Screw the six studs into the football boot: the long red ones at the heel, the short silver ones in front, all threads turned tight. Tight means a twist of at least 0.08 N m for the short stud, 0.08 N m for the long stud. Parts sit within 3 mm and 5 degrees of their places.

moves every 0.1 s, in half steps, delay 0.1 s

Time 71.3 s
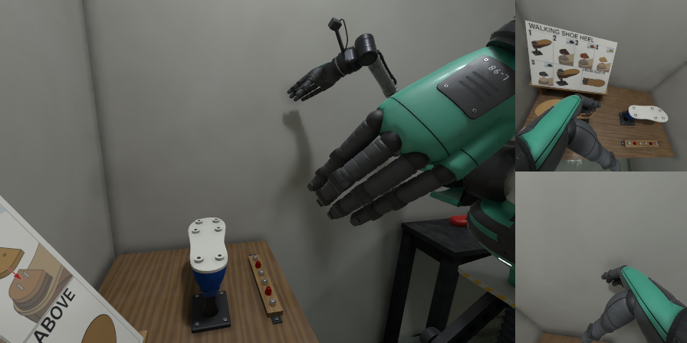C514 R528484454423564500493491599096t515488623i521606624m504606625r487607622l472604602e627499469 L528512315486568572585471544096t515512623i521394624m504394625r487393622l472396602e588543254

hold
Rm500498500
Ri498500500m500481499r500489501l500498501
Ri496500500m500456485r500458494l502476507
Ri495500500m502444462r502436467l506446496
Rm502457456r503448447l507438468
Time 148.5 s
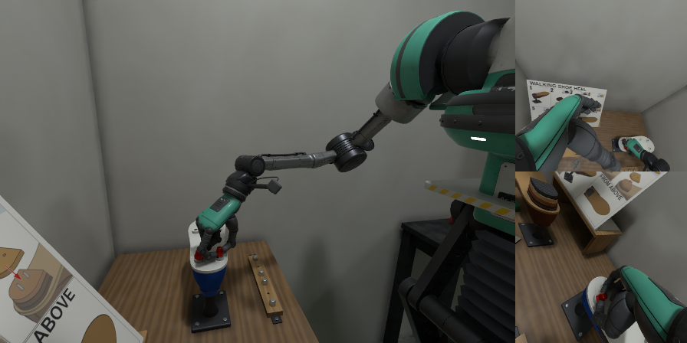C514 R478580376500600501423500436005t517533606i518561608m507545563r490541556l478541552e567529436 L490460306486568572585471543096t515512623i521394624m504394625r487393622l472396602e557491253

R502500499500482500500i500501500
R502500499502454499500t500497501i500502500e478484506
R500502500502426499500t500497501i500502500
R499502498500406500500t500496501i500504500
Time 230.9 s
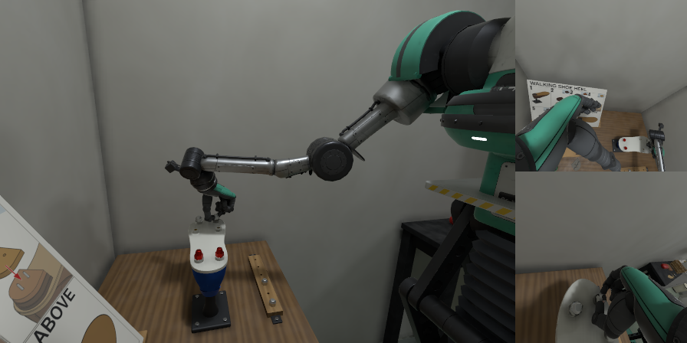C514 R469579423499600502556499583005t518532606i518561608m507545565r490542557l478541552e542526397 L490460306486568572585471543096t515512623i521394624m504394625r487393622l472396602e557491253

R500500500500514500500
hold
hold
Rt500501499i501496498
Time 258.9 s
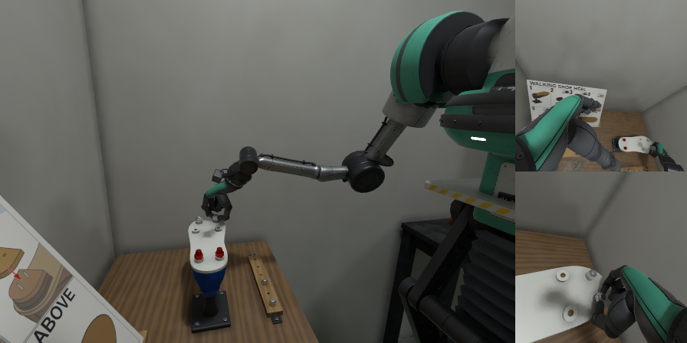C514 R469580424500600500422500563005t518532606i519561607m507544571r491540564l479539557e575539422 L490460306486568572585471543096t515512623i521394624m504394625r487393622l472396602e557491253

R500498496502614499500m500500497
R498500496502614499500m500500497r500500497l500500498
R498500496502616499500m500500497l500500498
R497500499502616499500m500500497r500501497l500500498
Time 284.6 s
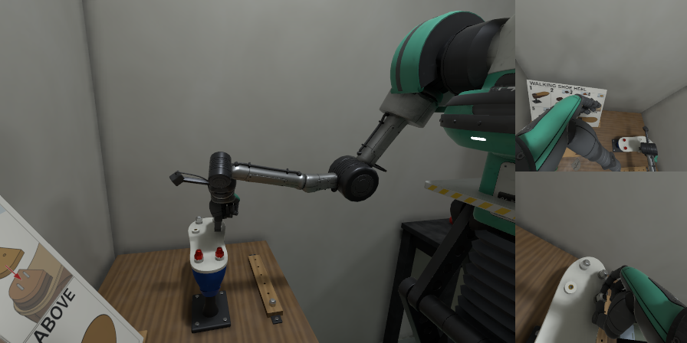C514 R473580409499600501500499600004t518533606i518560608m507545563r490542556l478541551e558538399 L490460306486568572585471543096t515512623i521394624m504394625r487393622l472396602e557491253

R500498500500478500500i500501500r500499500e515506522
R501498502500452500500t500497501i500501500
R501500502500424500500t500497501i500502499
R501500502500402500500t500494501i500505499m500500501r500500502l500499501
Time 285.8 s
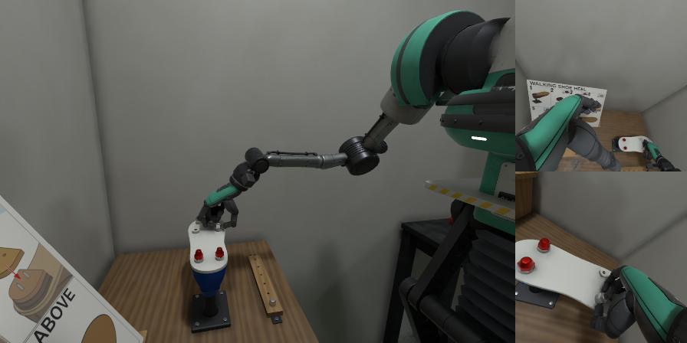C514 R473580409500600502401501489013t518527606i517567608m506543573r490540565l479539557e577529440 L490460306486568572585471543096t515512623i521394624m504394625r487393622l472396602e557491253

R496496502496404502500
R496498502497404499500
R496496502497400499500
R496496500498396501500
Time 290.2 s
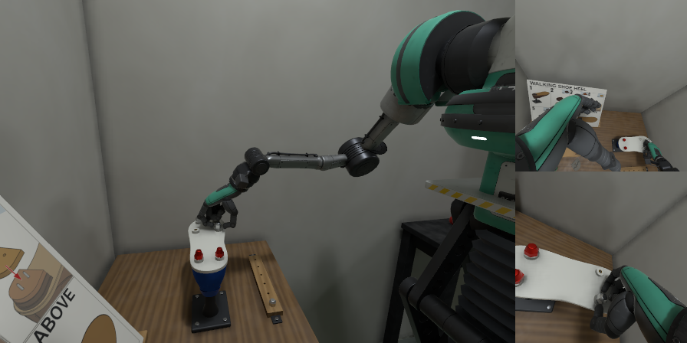C514 R473580409501600502400501503013t517527606i517567608m507543572r490541563l478540556e576530439 L490460306486568572585471543096t515512623i521394624m504394625r487393622l472396602e557491253

R498498501496400500500r500500502
R497498504497406499500r500500502l500500502
R496498502498404501500
R497498499496400500500
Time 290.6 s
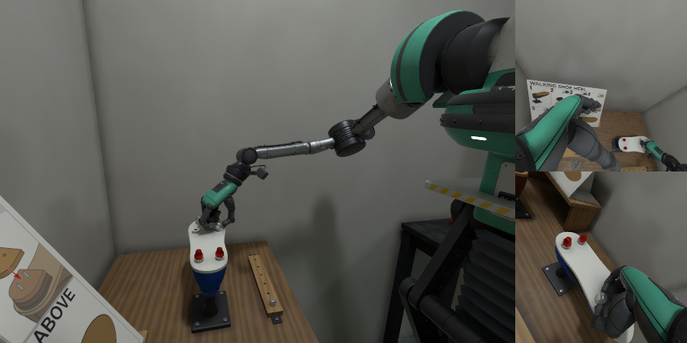C514 R473580410500600503425502434012t517528606i517567608m507543574r490541565l478540558e569518448 L490460306486568572585471543096t515512623i521394624m504394625r487393622l472396602e557491253

R496498497497404499500t501505500i501495500l501499501
R496496497497412499500
R499496498497436499500
R501496497499468498500t500502500i500495500
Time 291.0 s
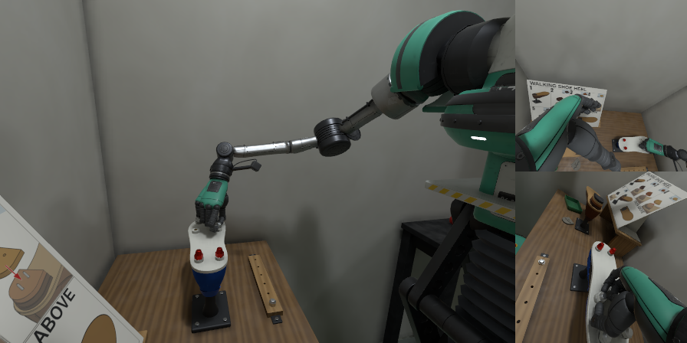C514 R472580410499600502485502401007t518531606i518564608m507543574r490541566l479539560e554517439 L490460306486568572585471544096t515512623i521394624m504394625r487393622l472396602e557491253

Ri500498500
R502498499500500500500t500498499i500499499
Rt500501498i501497498m500500499r500500498l500501498
Rt500505497i501494497m500500497r500500497l501500497
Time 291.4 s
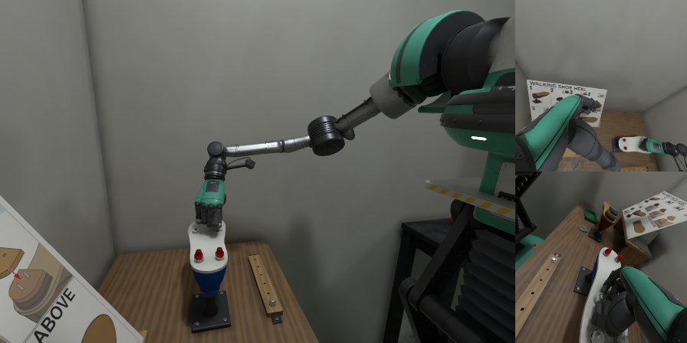C514 R472580409500600502499502400006t518532607i518562608m507543574r490541566l479539560e550516436 L490460306486568572585471543096t515512623i521394624m504394625r487393622l472396602e557491253

R501500502500518500500i501493497
R499500503500550500500t500506498i501492497m500500497r500500497l501500497
R500500504500578500500t501507498m500500497r500500497
R500502504500596500500m500500497l500500498
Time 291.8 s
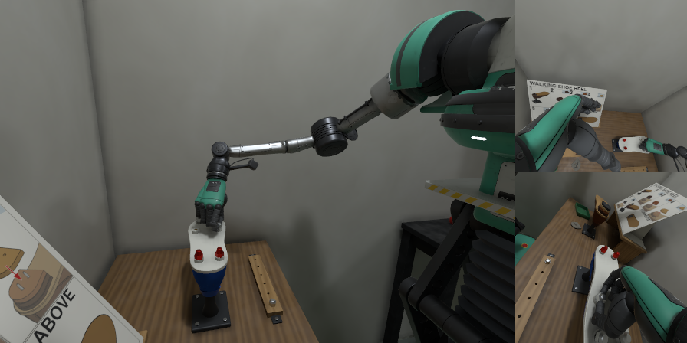C514 R472580409500600502482502402004t518532605i518561607m507543571r490540563l479539557e555518439 L490460305486568572585471543096t515512623i521394624m504394625r487393622l472396602e557491253

R502502504500602500500m500500497r500500497l500500498
R502502504500598500500m500500497l500500498e560500534
R503502501500592500500
R503502501500592500500i502492496m500500497r500501497l500501498e540530490
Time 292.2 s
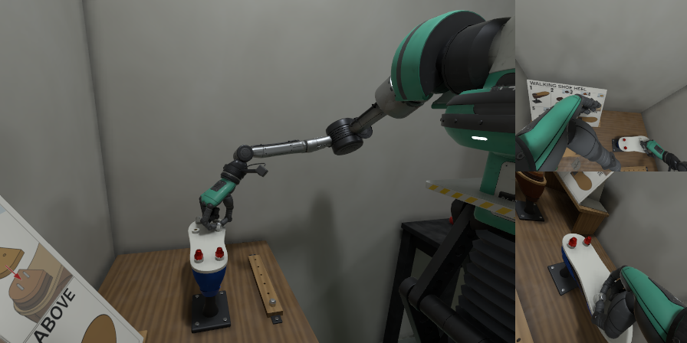C514 R472580410500600501422501438004t518533606i518561608m507543567r490540560l479539554e569518448 L490460306486568572585471543096t515512623i521394624m504394625r487393622l472396602e557491253

R503502501501594502500
R503502501501600502500
R503502501502610499500t500506497m500501499r499501499l500501499
R502502499502616499500
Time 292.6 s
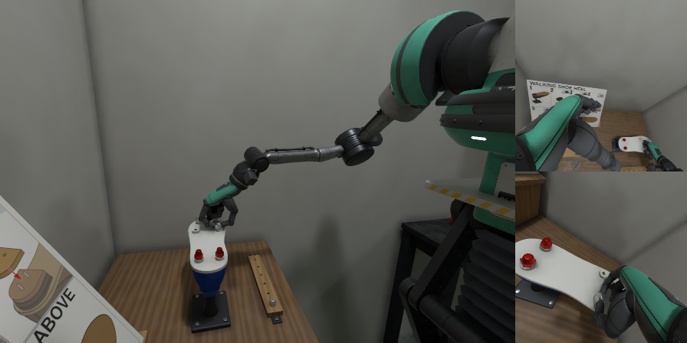C514 R473580410500600500400500502004t518533606i519561608m507543564r490541557l479540552e576527442 L490460306486568572585471543096t515512623i521394624m504394625r487393622l472396602e557491253

R502502499502618499500
R502502499502618499500m500501499r500501499l500501499
R502502499502618499500
R501500497502612499500
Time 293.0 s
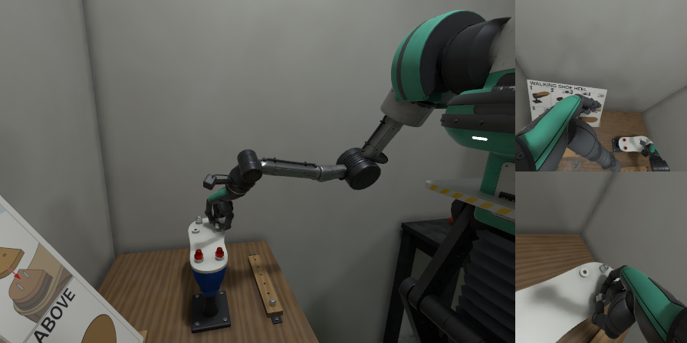C514 R473580409499600500437500577005t518533606i519560608m507545563r490542556l478541551e570538420 L490460305486568572585471543096t515512623i521394624m504394625r487393622l472396602e557491253

R501500497502598499500
R499500498501574497500t500504498i500495498
R499500498501538497500t500501500i500499500
R500500500502498499500t500499500i500501500
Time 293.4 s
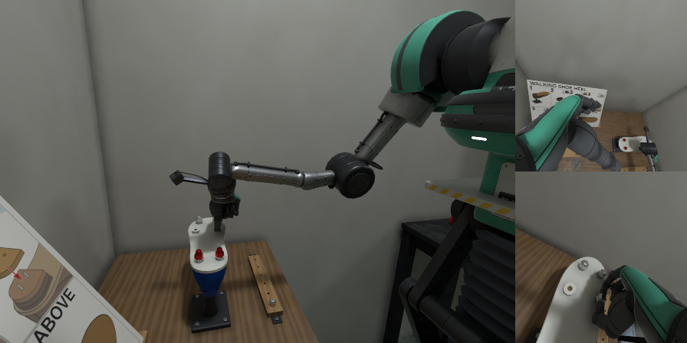C514 R473580409499600501503499600005t517533606i519560608m507545563r490542556l478542550e557537402 L490460306486568572585471543096t515512623i521394624m504394625r487393622l472396602e557491253

R501500502500458500500t501498500i501501500e527512538
R500500504499428498500t501497501i500502500
R500502504499404498500t500496501i500503500
R501500502500388500500t499495500i499504500
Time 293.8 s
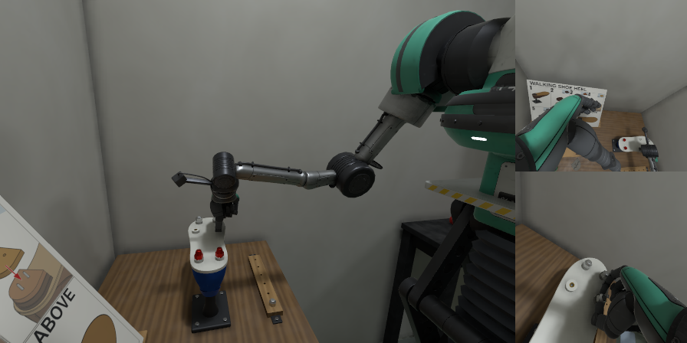C514 R473580409499600501478499598008t518531606i519562608m507545563r490542556l478542550e561538408 L490460306486568572585471543096t515512623i521394624m504394625r487393622l472396602e557491253

R501500502498382501500e565482611
R500498500498382501500t500498499m500500501r500500501l500499501
R497498499498382501500t500501500m500499505r500500503l500498504
R497500499498384501500m500498507r500499504l501497504
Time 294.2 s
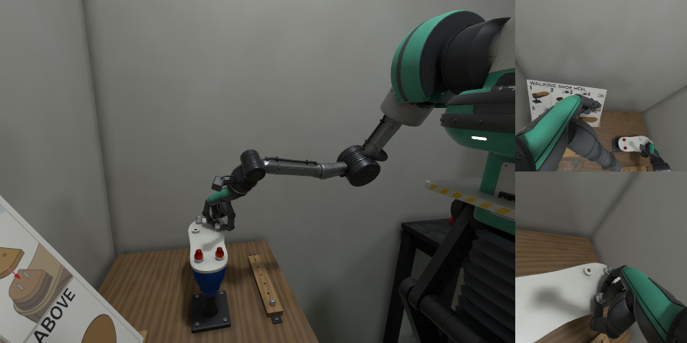C514 R473580410500600502412499548015t517526606i518566608m507545563r490542556l478542551e574535430 L490460306486568572585471543096t515512623i521394624m504394625r487393622l472396602e557491253

R498498501497390499500i499501499m500498508r500498507l501499505
R498496501497396499500m499500506r500500504
R496496502496404502500m499500505r500500504l500500502
R496496502496410502500r500500502l500500502e458456520
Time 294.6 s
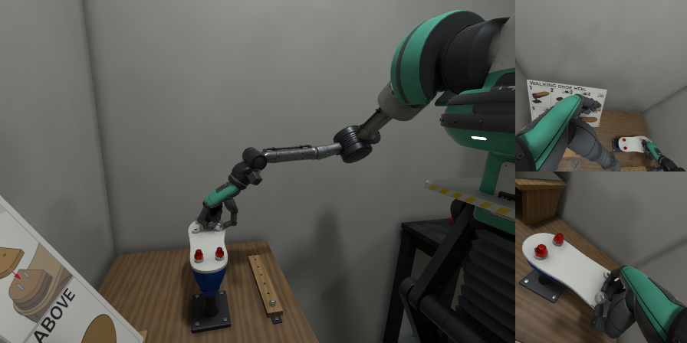C514 R473580409501600503405502469013t517527607i517567607m507543571r490541562l479540556e573521447 L490460306486568572585471543096t515512623i521394624m504394625r487393622l472396602e557491253

R496498502496408500500r500500502
R496498502497404499500r500500502l500500502
R496498497497402499500t500503500i500497500r500499502l501500502
R497496495497408499500t500505500i500495501
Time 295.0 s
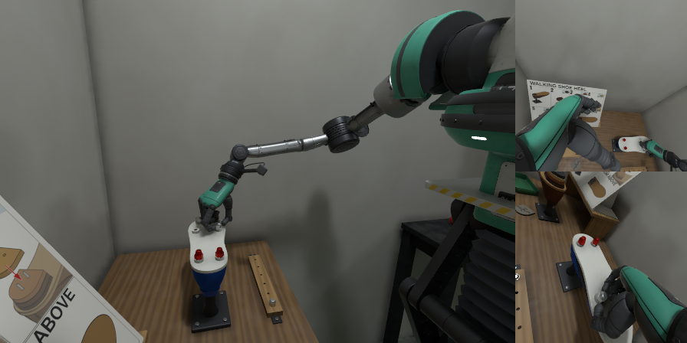C514 R473581410500600503446502416013t517527607i517567607m506543574r490541565l478540558e563516446 L490460306486568572585471543096t515512623i521394624m504394625r487393622l472396602e557491253

R498496496497422499500
R501496497498456501500i501495500
R501496497500486500500i501494500
Rt500501500i501494500
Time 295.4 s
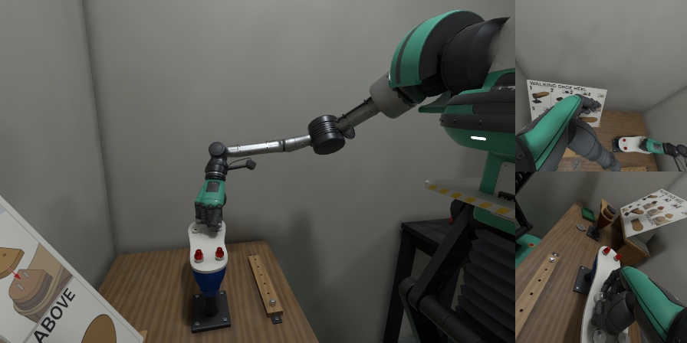C514 R472580410499600501497501400006t517532607i518563609m506543574r490540566l479539560e551516437 L490460306486568572585471543096t515512623i521394624m504394625r487393622l472396602e557491253

Rt500499499i500498499
R501500502500500500500t501502498i501496497m500501498r500500498l500500498
Rt501506496i501494495m501500497r500500497
R499500503500520500500i501493496l500500497
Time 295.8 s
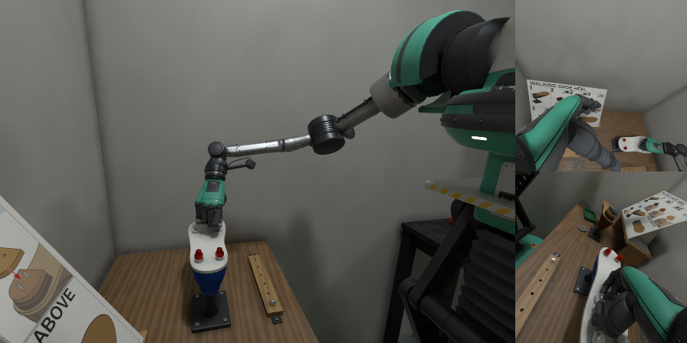C514 R472580409499600502498502400006t517531606i518561609m506543574r490540566l479539559e550516437 L490460306486568572585471543096t515512623i521394624m504394625r487393622l472396602e557491253

R499500503500552500500t500507497i501491496m500500497r500500497
R502500504500580500500m500500497r500500497l501500498
R502500504500598500500m500500497r500500497l501501498
R501500502500602500500t501506498m500500497r500500497l501501498e575510538
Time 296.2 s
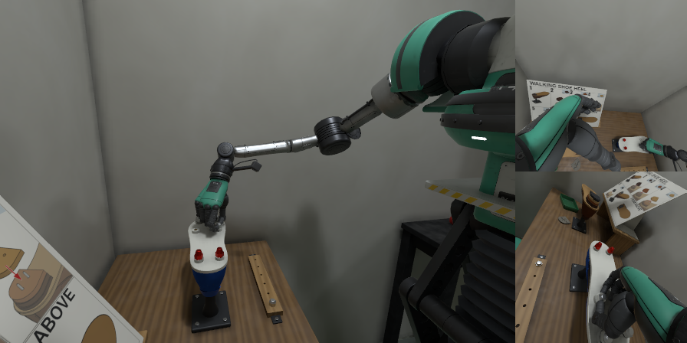C514 R472580410500600502465502407003t517533605i518560608m506543570r490540562l479540556e558517443 L490460306486568572585471543096t515512623i521394624m504394625r487393622l472396602e557491253

R501500502499598503500m500500497r500500497l500500498e566522518
R502500504499596503500m500500497l500500498
R503500501500596500500m500500497r500501497l500500498e542538480
R503500501500600500500
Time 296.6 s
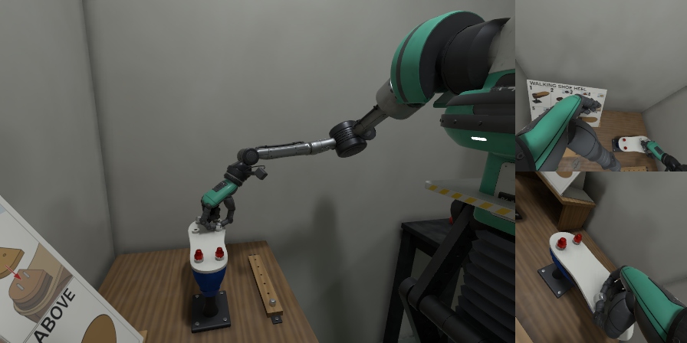C514 R472580410500600501411501454003t518533606i518560608m506543566r490540559l479540554e572520448 L490460306486568572585471543096t515512623i521394624m504394625r487393622l472396602e557491253

R503500501501606502500
R503500501503612501500m500501499r499501499l500501499
R503500501502616499500
R502500499502618499500
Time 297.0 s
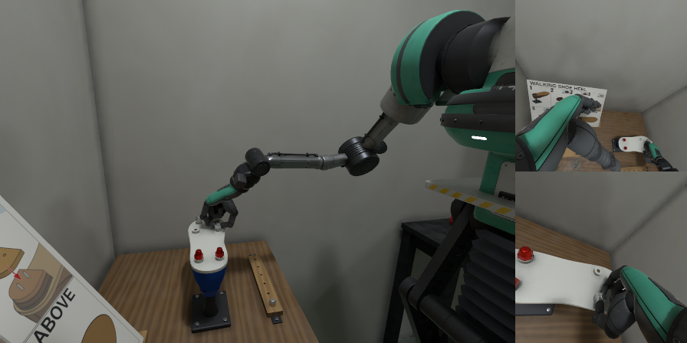C514 R473580410500600500404500529003t518533606i518560608m506544564r490541557l479541552e576533435 L490460306486568572585471543096t515512623i521394624m504394625r487393622l472396602e557491253

R500500500502618499500m500501499r500502499l500501499
R500500500502616499500
R502500499504608498500e425490409
R499500498503592496500i501493496
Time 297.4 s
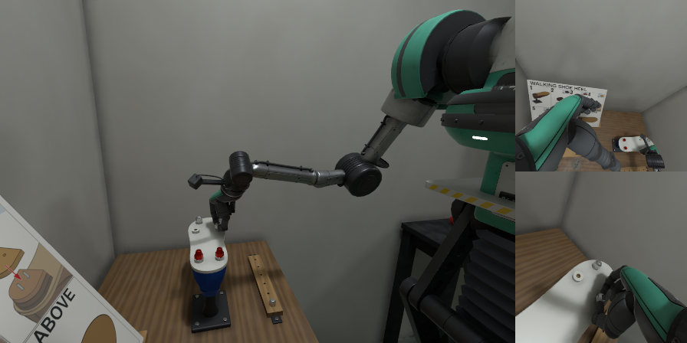C514 R473580409499600500461500592004t518532607i518559608m506545563r490543556l478542551e566540411 L490460305486568572585471543096t515512623i521394624m504394625r487393622l472396602e557491253

R499500498501560497500t500503498i500497498
R500500500499526498500t501500500i500499500
R501500502499486498500t501499500i500501500
R499500503499448498500t501497501i500501500
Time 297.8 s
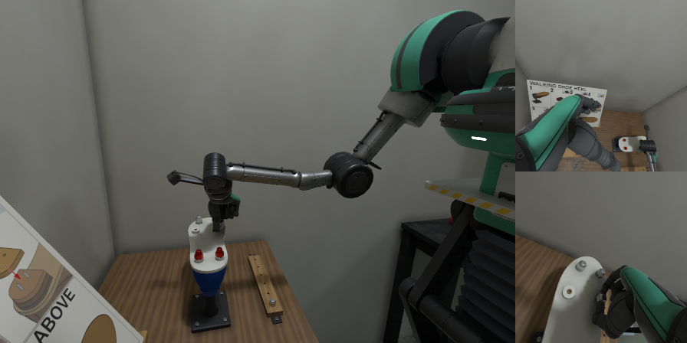C514 R473580409499600501507499600005t517532606i518560608m506545563r490543556l478542551e556536401 L490460305486568572585471543096t515512623i521394624m504394625r487393622l472396602e557491253

R500500504499416498500t500497500i500502500
R499502503497396499500t500496500i500503499e569512591
R501502502497384499500t498495499i499506499m500499505r500498503l501498502
R500500500500380500500t498496499m500499506r500499503l501497504
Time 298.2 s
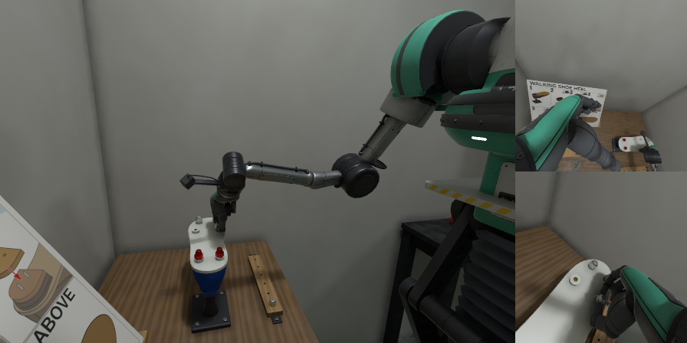C514 R473580410500600501455499589010t518528607i518562608m506545563r490543556l478542551e566539413 L490460306486568572585471543096t515512623i521394624m504394625r487393622l472396602e557491253

R499498498498380501500m500500506r500498507l500499504e547462610
R499498498497380499500t500502500m500500506r500500504l500499503
R499498498497384499500m500500505r500499503
R498498496496390502500m500499504r500500502l500500502
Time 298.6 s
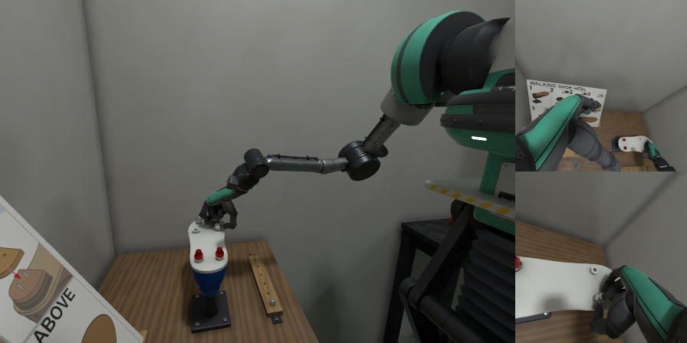C514 R473580410501600502403500522016t517525606i517567607m506544570r490541562l478540555e576532436 L490460306486568572585471543096t515512623i521394624m504394625r487393622l472396602e557491253

R499498498496396502500l500500502
R497498499496402500500m500500501r500500502
R498498501496406500500m500500501r500500502l500500502
R497496499496404502500
